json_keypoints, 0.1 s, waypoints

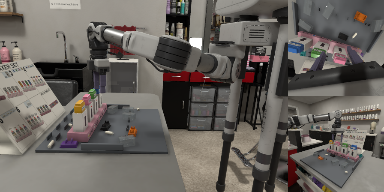R 741 -11 170, 1 0 -100, -46 89 0, 68. Base. Camera 589 871 379, -3 -96 -26, -100 3 2
{"arm": {"points": [739.8, -10.8, 290.2, 760.8, -50.2, 170.4, 720.4, 28.5, 170.1]}, "base": [0.0, 0.0, 0.000]}

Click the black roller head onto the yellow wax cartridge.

{"arm": {"points": [722.9, 17.0, 214.3, 723.7, -27.8, 94.5, 722.4, 60.6, 94.0]}, "base": [-0.2, 0.2, 0.001]}
